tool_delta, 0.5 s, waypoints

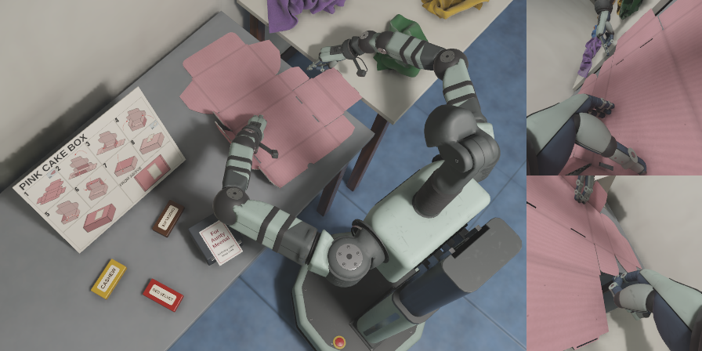R 231 1580 1031, -17 98 2, -98 -18 12, 0, tips 28 65 79, 23 90 104, 4 34 54, -8 32 49. L 18 1573 773, 1 100 6, -24 6 -97, 81, tips 13 13 103, 18 -89 104, 4 -87 106, -10 -90 102. Base. Camera 1585, 2 93 38, 100 -2 0

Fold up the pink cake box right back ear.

R498499515500500500500t500500500i501504498m500500500r500500500 L501504522496501500500t500486504i501500500m497487499r500500500 B500500500
